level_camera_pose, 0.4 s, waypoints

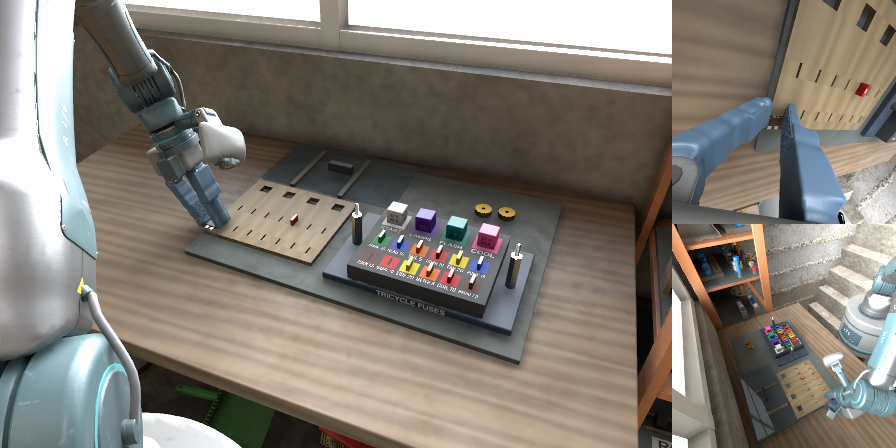R -220 531 730, 34 92 -17, 83 -38 -42, 16. Base. Camera 559, -2 60 80, 100 4 0
R445633432534592483583462458016 B500500500

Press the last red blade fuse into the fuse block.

R445630433534593483583462458014
